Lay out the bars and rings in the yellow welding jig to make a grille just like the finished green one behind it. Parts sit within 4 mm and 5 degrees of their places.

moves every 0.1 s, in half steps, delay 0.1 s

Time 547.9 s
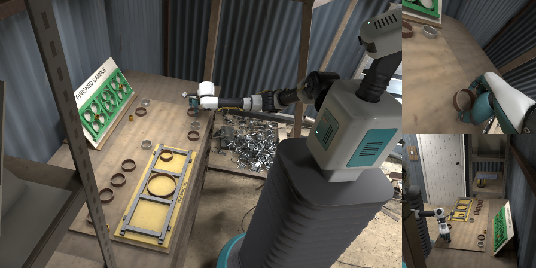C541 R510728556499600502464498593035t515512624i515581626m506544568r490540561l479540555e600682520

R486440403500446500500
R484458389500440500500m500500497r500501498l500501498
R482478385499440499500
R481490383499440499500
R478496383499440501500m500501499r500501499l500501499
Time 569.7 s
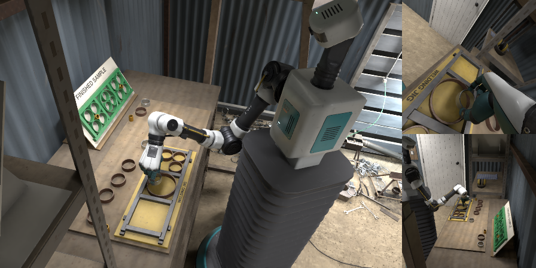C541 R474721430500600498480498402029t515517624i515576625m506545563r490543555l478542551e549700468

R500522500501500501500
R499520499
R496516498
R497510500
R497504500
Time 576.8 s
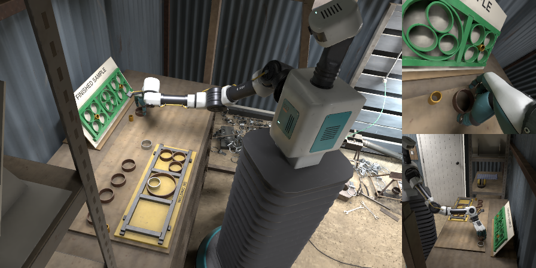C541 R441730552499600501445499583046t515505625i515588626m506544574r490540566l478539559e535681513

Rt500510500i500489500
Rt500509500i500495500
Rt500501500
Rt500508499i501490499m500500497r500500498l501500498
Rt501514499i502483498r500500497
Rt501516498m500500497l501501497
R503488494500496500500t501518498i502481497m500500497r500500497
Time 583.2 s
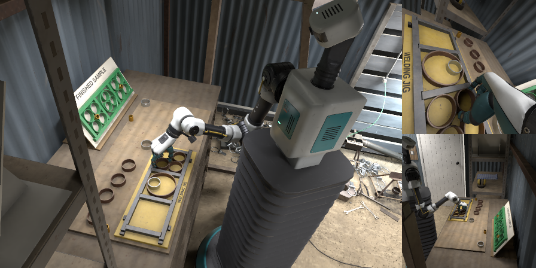C541 R478727457499600499417499445037t515510625i515580625m506545563r490543556l478542551e570705488

R501496499
hold
Rt500501500i500502500
Ri500502500m500500501r500499501l500500501
Ri500502500m500499504r500499502
R500490500m500499505
R499476501500502500500r500499502l500500501
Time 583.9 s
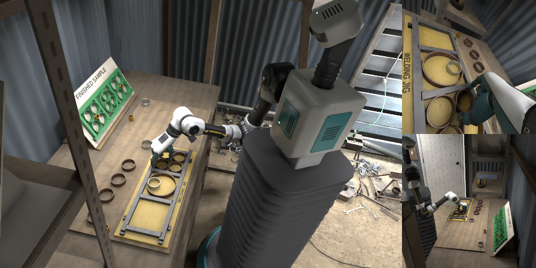C541 R478727457499600499417499445042t515508625i515585625m506544564r490542557l478542551e570705488

R493462513500506500500m500500503r500498503l500500503
R484456526500512500500i501499500m500500507r500499507l501498505
R472464549500518500500t500511500i501488500r500499508l501497507
R458476567500522500500i500488500l501498505
R451490582500526500500t500510500i500488500
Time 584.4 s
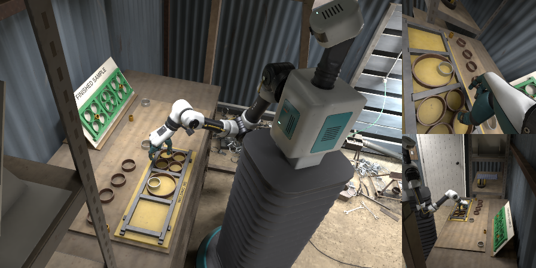C541 R474719462499600499413498451038t515509625i515583625m506543573r490540564l479540557e565703495

R446494589499526501500t500509500i500495500
R446498592500528503500t499498500i500499500
R445498590501528501500t500504499i501493499m500500499r500500499l500500499
R445498590501528501500t500503500i500498500m500500501l500500501
R445496590501526501500t500508499i500494499m500500499l500500499
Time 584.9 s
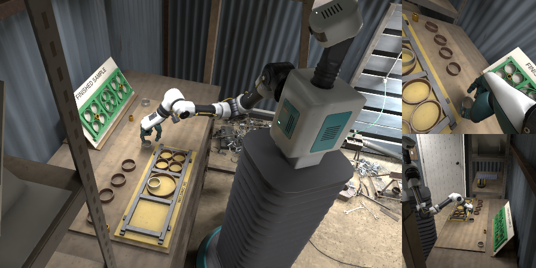C541 R461718484498600499404498472023t515519625i515571625m506543574r490540566l479539559e558692516

R446496592501528501500t500502500i499501500m500500501l500500501
R446496592501528501500t500505499i500495499m500500499l500500499
R445496590500528503500t500499500i500502500m500500501r500500501l500500501
R445498590500526503500
R446496592501526501500i500503501
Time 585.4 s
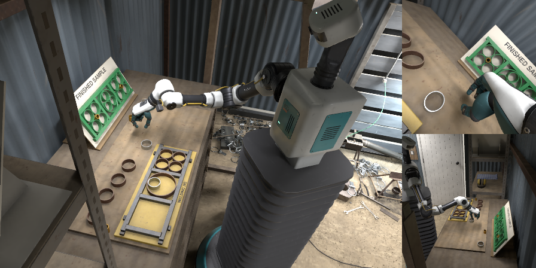C541 R447718507498600500400498495013t515526624i515566625m507543573r490540566l478539559e551684523

R446496592501526501500
R451498582501524501500
R457500574501520501500
R466506557503514500500
R473514544503510500500
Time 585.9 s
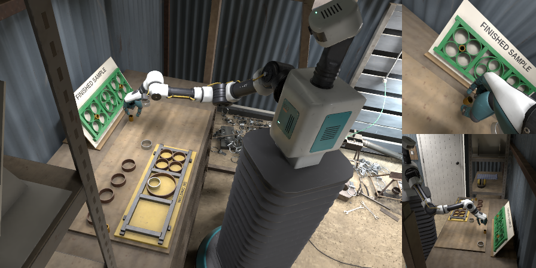C541 R434719530497600500401497517017t515524624i515570626m507543574r490540566l478539560e538678520

R484518526501506501500
R494512511
R501506504
hold
hold
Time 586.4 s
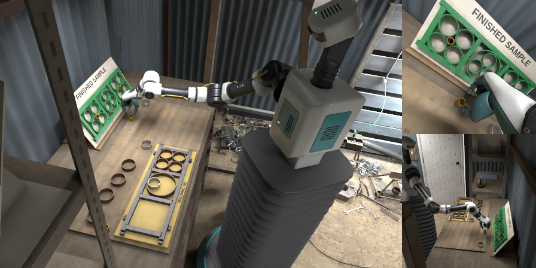C541 R430722536497600500402497520017t515524624i515570626m507543574r490540566l478539560e535678518

R501496499
hold
hold
R503496497
R504502496
R504510496
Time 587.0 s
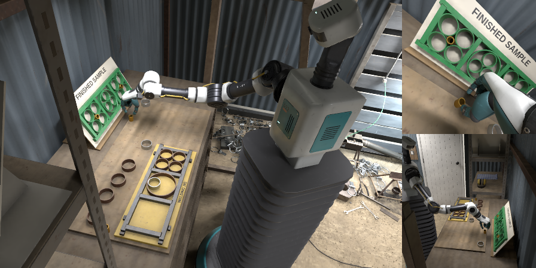C541 R430723536497600501402497520017t515524624i515570626m507543574r490540566l478539560e535678517

R504522499
R503526497
R503520497
R503512497t500507500i500493500
Rt500502500i500497499
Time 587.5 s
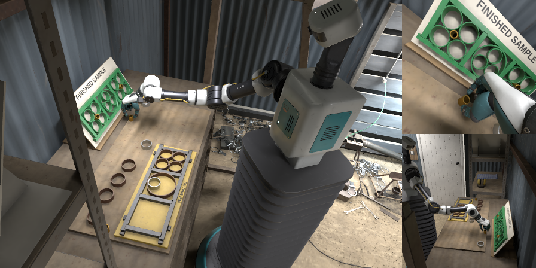C541 R430728536497600500402497520017t515524624i515570626m507543574r490540566l478539560e535679516

R501500499t501507499i501492498m500500498r500500498l501500498
Rt500504500i500495500m499500500r500500499l501500500
Rt500500501
Rt500503499i500499499l500501500
Rt501510497i501492497m500500497r500501498l500500498
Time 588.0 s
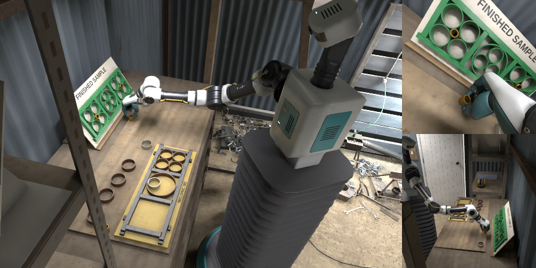C541 R430729536497600501402496520010t515528625i515563626m506543574r490540565l479539560e535680515

Rt501516495i502487495r500500497
R507486493500496500500l501500497
R512472486500490500500t501515496i502485495m500500497r500500497
R524454470500476500500m500500497r500500497l501500497
R540438449500462500500m500500497
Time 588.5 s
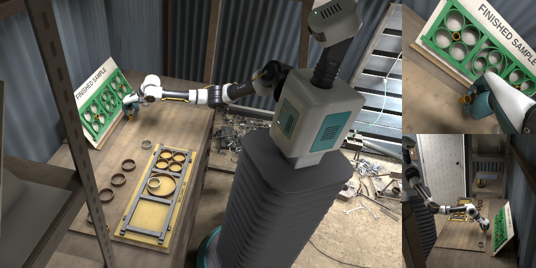C541 R431726534497600501401497516007t515531624i516563625m506544570r490540562l479540556e536679517

R557436430500450500500m500500497r500500497l500500498
R569450416500444500500
R573470409499442499500m500500497r500501497l500500498
R574484406499440499500
R571494406499440499500m500500497r499501498l500501498
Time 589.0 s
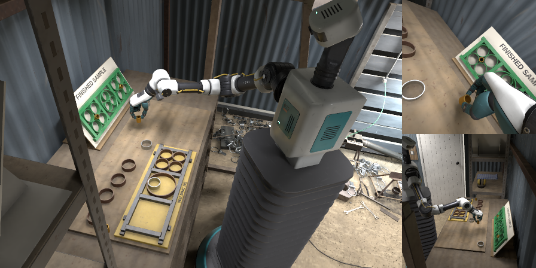C541 R446715516496600500404496473007t515531624i515563625m506544566r491541558l479539553e549674532

R571498406497440500500
R571498406497440500500
R571496406499440499500m500501499r500502499l500501499
R571496406499440499500
R571496406499442499500
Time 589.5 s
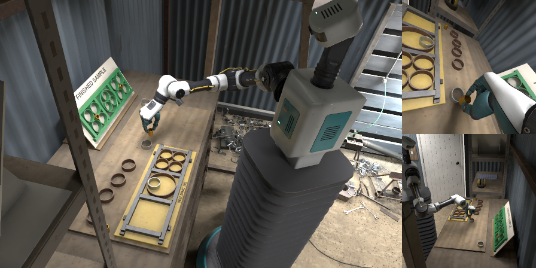C541 R463715493497600498429497430008t515531624i515563625m506544563r490542556l478541551e555669539

R569498407499442499500
R569496407499444499500
R563498413499450499500
R559498420499458499500
R547506434500470500500
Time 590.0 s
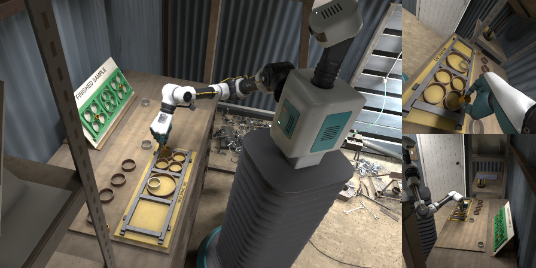C541 R479715472499600497467497406008t515531624i515563625m506545563r490543556l478541551e556678532

R537514452500480500500
R524518467500488500500
R513514482
R506508492
hold
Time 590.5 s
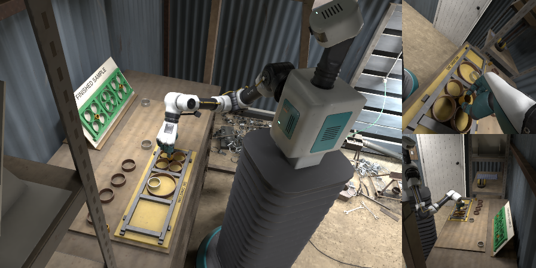C541 R486719463499600497480497402008t515531624i515563625m506545563r490543556l478541551e559689521

hold
R500496497
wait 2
R501502499
R503504497
R503506497
R501504499
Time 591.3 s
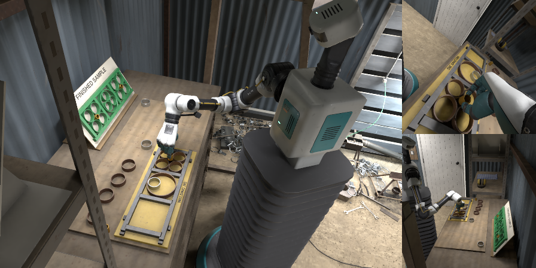C541 R486720463499600497480497402008t515531624i515563625m506545563r490543556l478541551e559689521

R500504497
R500504497
R500510497
R501514499
R501512499
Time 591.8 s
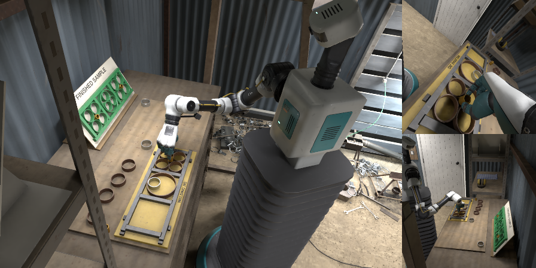C541 R486722463499600497480496402008t515531624i515563625m506545563r490543556l478541551e560690520

R500508497
R500506497
Rt500515495l500501500
hold
hold
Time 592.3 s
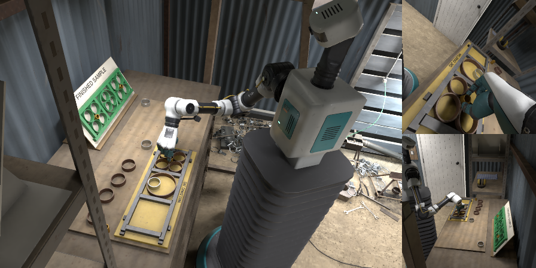C541 R486725463499600497480496402008t515531624i515563625m506545563r490543556l478541551e561692518

R501498499t501510497i502489497
R500500497t500503499i500497499
R500500497t501499500i500501500
R500500497t501498500i500502500
Rt500499500
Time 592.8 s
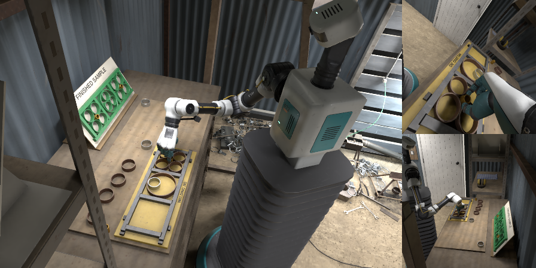C541 R486725463499600497480496402009t515530624i515564625m506545563r490543556l478542551e561692518

hold
hold
R501496499t500499500
R500486500500502500500
R497476503500506500500
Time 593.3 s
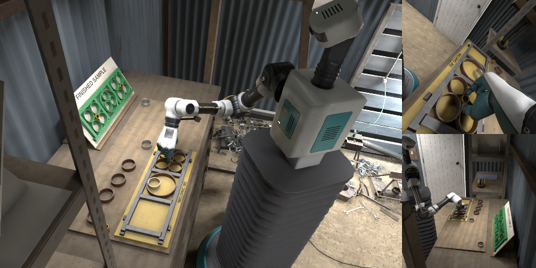C541 R486725463499600497480497402011t515529624i515565625m506545563r490543556l478542551e561692518

R491472511500516500500t501498500m500499503r500499502l500499502
R485478522500528500500t501491501i500508501m500499506r500497503l500499503
R476486536499536499500t500482501i499517501r500498506l501498505
R466494548500538500500r500499504l501499503
R459498561500540500500i500510500m500500506l501498504
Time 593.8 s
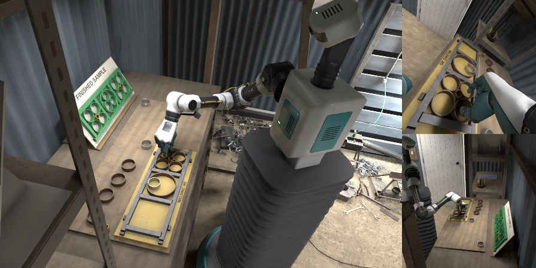C541 R483720469499600496461496408028t515517625i515577626m506543568r490540560l478540555e561686526

R456498567500540500500r500500502
R457498571500540500500r500500502l501499503
R458498572501540499500r500500502l500500502
R458498572503540500500m500500501r500500502
R460498574501542501500r500500502l500500501
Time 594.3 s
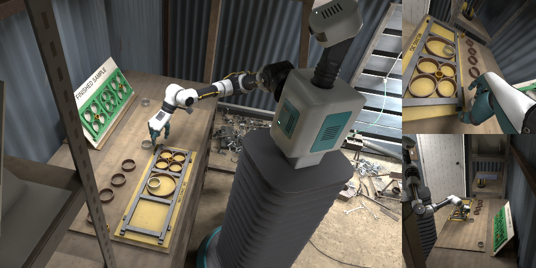C541 R472720486499600497432497427038t515510625i515583626m506543574r490540564l479539559e561673538

R461498572501542501500r500500502
R464498572500540500500
R464496575500540500500
R465498577501540499500
R468498577503540500500
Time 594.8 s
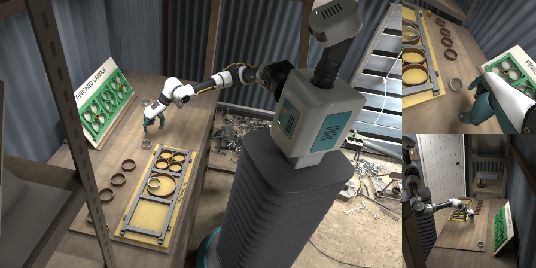C541 R462720505498600498411497454038t515510625i515583626m506543574r490540566l479539560e560664544

R469496575501540501500
R472496576501540501500
R472498578500540500500
R472498578501540499500
R474498580501542499500
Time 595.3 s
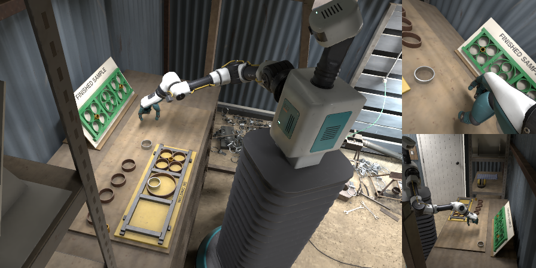C541 R455720525498600499401498487038t515510625i515583626m506543574r490540566l479539560e559661545

R476496577501540499500
R478496579501540501500
R479498580501540501500
R481498581501542501500
R483496582501542499500
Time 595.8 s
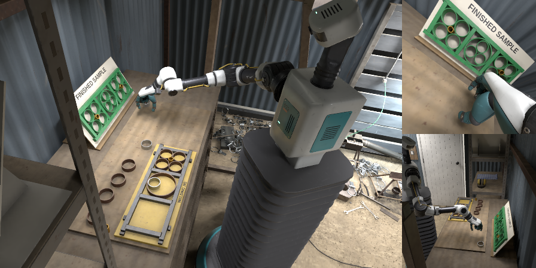C541 R449720545498600499402498522038t515510625i515583626m506543574r490540566l479539560e555664542

R485496580501540499500
R486496576501540499500
R488498569501540501500
R491498561501538501500
R494502549503534500500
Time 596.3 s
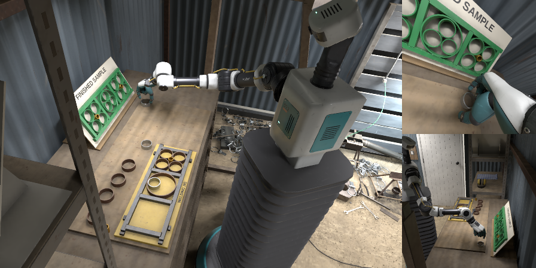C541 R445720566498600500417498556038t515510625i515583626m506543574r490540566l479539560e546669534

R496510537501524499500
R498516527501516499500
R500514514
R501508504
R503502500
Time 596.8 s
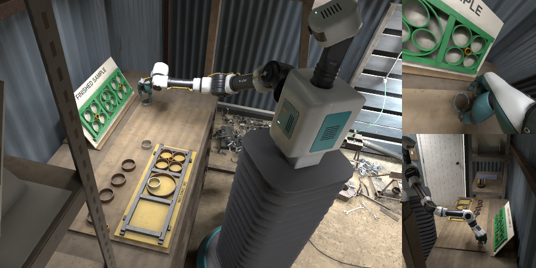C541 R444724572499600500425499566038t515510625i515583626m506543574r490540566l479539560e540671529

hold
hold
hold
R503500497
R503506497501502501500
R503516497
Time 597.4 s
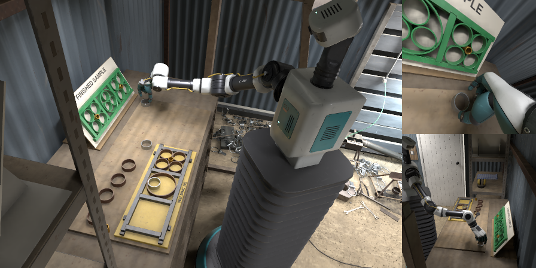C541 R444725572499600501425499566038t515510625i515583626m506543574r490540566l479539560e540671528

R503526497
R503526497
R503518497
R503506497t500511500i500489500
hold
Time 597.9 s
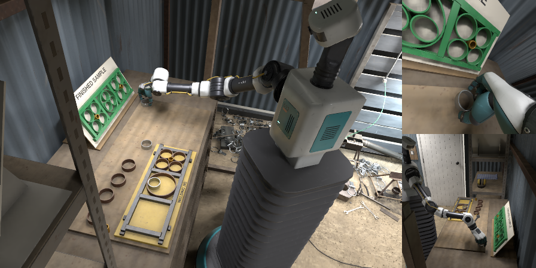C541 R444731573499600501426498567037t515510625i515583626m506543574r490540566l479539560e538673525

Rt500506500i500493500
Ri501497499m500500499
Rt501509498i501491498m500500497r500500497l500500498
Rt501515497i501485497l501500497
R503496497i501485497m500500497
R503496497t502518497i502482497m500500497r500500497l501501497
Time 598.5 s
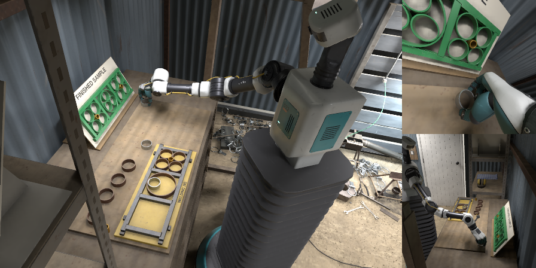C541 R444731572498600501426498567029t515516624i515576625m506543572r490540564l479539558e538674525

R504490493t501518497m500500497
R506478486m500500497r500500497l500500498
R514460474m500500497r500500497l500500498
R524440455
R533428436m500500497r500501497l500501498
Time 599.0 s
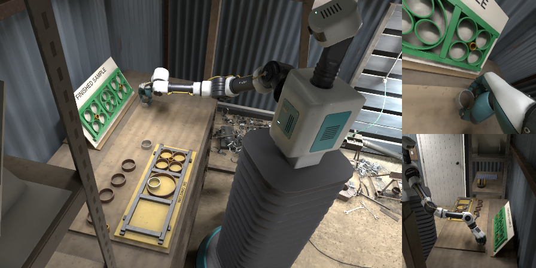C541 R444728570498600501426498567028t515516624i516576626m506543567r490540560l479539554e541674527

R541430418
R548444405
R548462400m500501498r499501499l500501499
R548478400
R545488402
